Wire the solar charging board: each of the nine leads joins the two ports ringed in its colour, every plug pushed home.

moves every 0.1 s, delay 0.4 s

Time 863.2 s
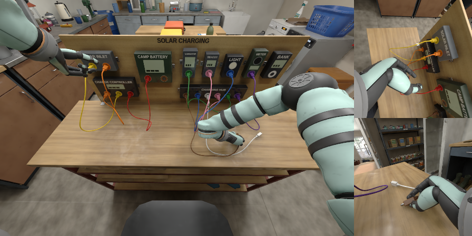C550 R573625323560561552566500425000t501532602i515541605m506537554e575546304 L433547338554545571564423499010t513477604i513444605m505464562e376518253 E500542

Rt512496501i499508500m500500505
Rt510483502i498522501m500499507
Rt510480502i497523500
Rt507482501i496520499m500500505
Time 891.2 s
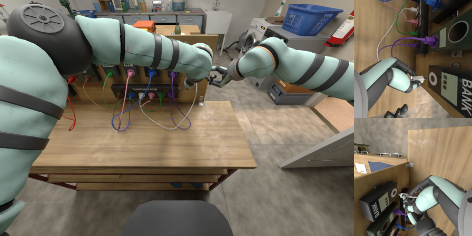C550 R528564357430512571517598500013t513521604i513557605m506536562e611541282 L518575366545534582550414509000t514469603i515451604m505462553e451519298 E500542

R497501504 L499496504496503500500
R495504509e492501508 L499496508492506499500
R493506511 L498498508494505499500
R493506511 L498498506498502500500
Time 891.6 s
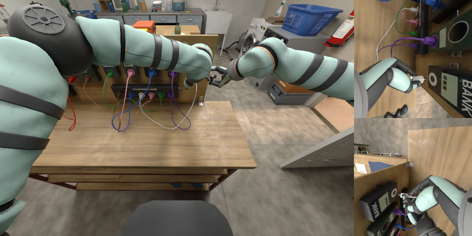C550 R528565358430512571517598500013t513521604i513557605m506536562e611541282 L518575366545534582550414509000t514469603i515451604m505462553e451519298 E500542

R495509507 L499498504
R497511504500500500500 L499498503
R499512501 L499498503
R499512499 L499497504t501480491
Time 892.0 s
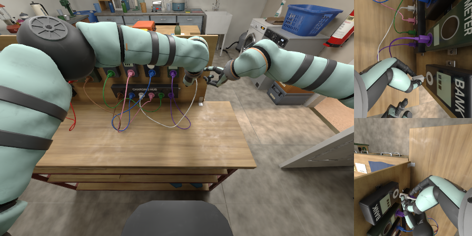C550 R527567362430512571517598500013t513521604i513557605m506536562e608542284 L518575369550540577550414512000t517469603i515451604m505462552e450522299 E500542

R498507499 L499498505
hold
R499500501
hold
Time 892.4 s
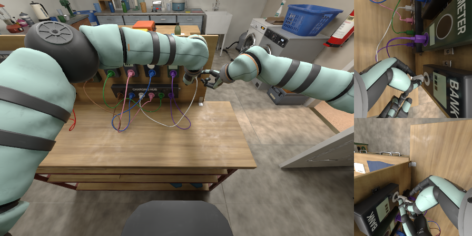C550 R526572364430512571517598500013t513521604i513557605m506536562e607545286 L518575371550541576550414513000t517469603i514451604m505462552e451524300 E500542

hold
hold
Lt500480491
hold
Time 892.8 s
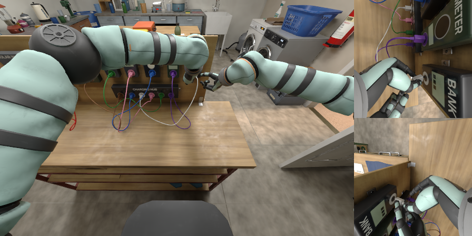C550 R525574365430512571517598500013t513521604i513557605m506536562e606546288 L518575372550541576550414513000t517469603i514451604m505462552e451524301 E500542

R499500501
hold
hold
hold
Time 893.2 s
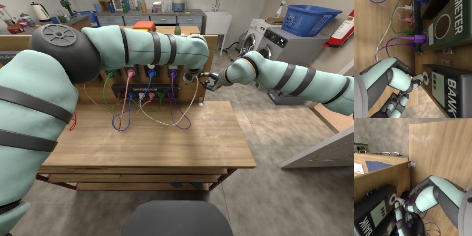C550 R525574365430512571517598500013t513521604i513557605m506536562e606546288 L518575372550541576550414513000t516469603i514451604m505462552e451524301 E500542

L498499499
L497500494
R498499500 L498500492t499480491
L499498490
R499497497 L499497491
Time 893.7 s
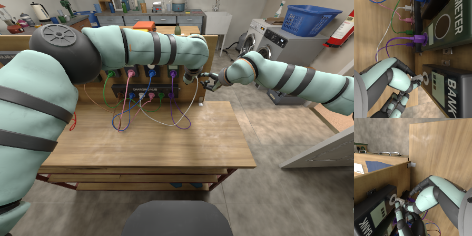C550 R525574365430512571517598500013t513521604i513557605m506536562e606546288 L518575372550541576550414513000t516469603i514451604m505462552e451524300 E500542

L499497494
L499498497
hold
hold
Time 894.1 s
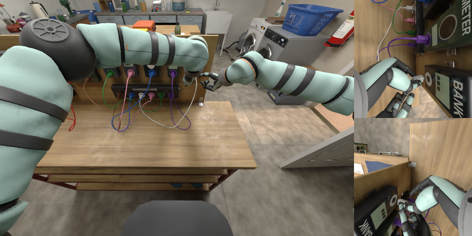C550 R525575365430512571517598500013t513521604i513557605m506536562e606546286 L518575369550540577550414513000t515469603i514451604m505462552e450522299 E500542

L499499499
hold
L499498499
L499499501502499500500
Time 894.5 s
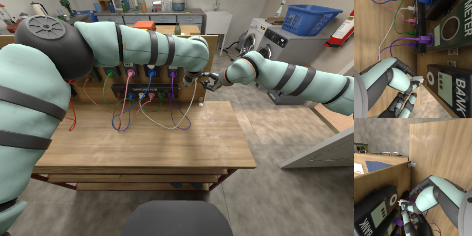C550 R525574365430512571517598500013t513521604i513557605m506536562e606546287 L518575368550540577550414512000t512469603i515451604m505462552e449522299 E500542

R499499499 L499499502t505480491i503522489
L499498503
L499498504
L499499504
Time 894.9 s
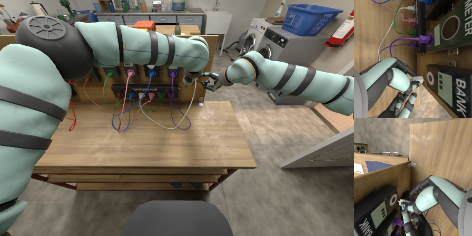C550 R525574365430512571517598500013t513521604i513557605m506536562e607546287 L518575368550540577550414512000t512469603i515451604m505462552e450522299 E500542

L499498505
L499497505
L499498503
L499499502
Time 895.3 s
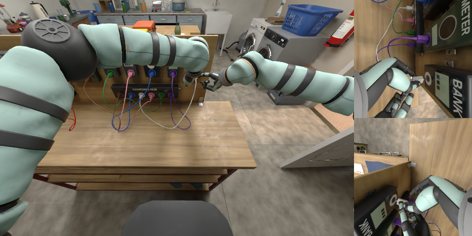C550 R525575365430512571517598500013t513521604i513557605m506536562e606546287 L518575370549539578550414512000t513469603i514451604m505462552e450523299 E500542

L499499503
hold
hold
hold
